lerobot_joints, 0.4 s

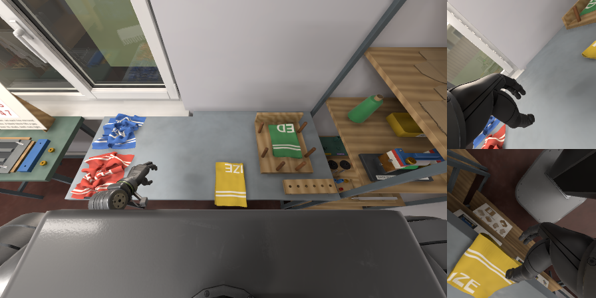R joints -20 17 -73 91 -57 -67 -85, 161 -29 18, 97 0 -25, -25 0 -97, 60, tips 12 3 104, 20 75 105, 6 76 105, -8 34 55, -18 33 50. L joints -43 15 18 131 36 -43 -17, 310 298 162, 21 -3 -98, -97 14 -21, 40, tips 13 -13 104, 20 -66 105, 5 -66 105, -8 -34 55, -18 -33 50. Torso joints 850. Base. Head 0 62. Camera 114 1 761, 47 0 -88, 0 -100 0
{"right_j1.pos": -20.4, "right_j2.pos": 17.4, "right_j3.pos": -73.1, "right_j4.pos": 91.1, "right_j5.pos": -57.1, "right_j6.pos": -67.3, "right_j7.pos": -85.3, "right_grip.pos": 75, "right_thumb_x.pos": 12.4, "right_thumb_y.pos": 2.8, "right_thumb_z.pos": 104.1, "right_index_x.pos": 20.3, "right_index_y.pos": 75.4, "right_index_z.pos": 105.0, "right_middle_x.pos": 5.5, "right_middle_y.pos": 75.9, "right_middle_z.pos": 105.1, "right_ring_x.pos": -8.2, "right_ring_y.pos": 33.8, "right_ring_z.pos": 55.2, "right_little_x.pos": -18.3, "right_little_y.pos": 32.7, "right_little_z.pos": 50.2, "left_j1.pos": -42.6, "left_j2.pos": 14.8, "left_j3.pos": 18.3, "left_j4.pos": 130.7, "left_j5.pos": 35.6, "left_j6.pos": -43.3, "left_j7.pos": -17.1, "left_grip.pos": 50, "left_thumb_x.pos": 12.8, "left_thumb_y.pos": -13.0, "left_thumb_z.pos": 104.3, "left_index_x.pos": 19.8, "left_index_y.pos": -65.8, "left_index_z.pos": 105.2, "left_middle_x.pos": 5.1, "left_middle_y.pos": -65.7, "left_middle_z.pos": 105.0, "left_ring_x.pos": -8.2, "left_ring_y.pos": -34.0, "left_ring_z.pos": 55.3, "left_little_x.pos": -18.1, "left_little_y.pos": -32.8, "left_little_z.pos": 49.6, "t1.pos": 850.0, "forward.pos": 0.0, "left.pos": 0.0, "turn_left.pos": 0.0, "pan.pos": 0.0, "tilt.pos": 61.9}

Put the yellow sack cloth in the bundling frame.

{"right_j1.pos": -13.9, "right_j2.pos": 15.0, "right_j3.pos": -69.6, "right_j4.pos": 85.4, "right_j5.pos": -50.8, "right_j6.pos": -62.2, "right_j7.pos": -87.7, "right_grip.pos": 75, "right_thumb_x.pos": 12.5, "right_thumb_y.pos": 2.5, "right_thumb_z.pos": 104.3, "right_index_x.pos": 20.3, "right_index_y.pos": 75.4, "right_index_z.pos": 105.0, "right_middle_x.pos": 5.5, "right_middle_y.pos": 75.8, "right_middle_z.pos": 105.2, "right_ring_x.pos": -8.2, "right_ring_y.pos": 33.8, "right_ring_z.pos": 55.3, "right_little_x.pos": -18.2, "right_little_y.pos": 32.6, "right_little_z.pos": 50.2, "left_j1.pos": -42.6, "left_j2.pos": 14.7, "left_j3.pos": 18.3, "left_j4.pos": 130.7, "left_j5.pos": 35.6, "left_j6.pos": -43.3, "left_j7.pos": -17.1, "left_grip.pos": 50, "left_thumb_x.pos": 12.7, "left_thumb_y.pos": -13.0, "left_thumb_z.pos": 104.3, "left_index_x.pos": 19.6, "left_index_y.pos": -65.8, "left_index_z.pos": 104.9, "left_middle_x.pos": 5.5, "left_middle_y.pos": -66.3, "left_middle_z.pos": 105.0, "left_ring_x.pos": -8.2, "left_ring_y.pos": -34.0, "left_ring_z.pos": 55.6, "left_little_x.pos": -17.9, "left_little_y.pos": -32.7, "left_little_z.pos": 49.4, "t1.pos": 850.0, "forward.pos": 0.0, "left.pos": -0.1, "turn_left.pos": 0.0, "pan.pos": 0.1, "tilt.pos": 61.9}
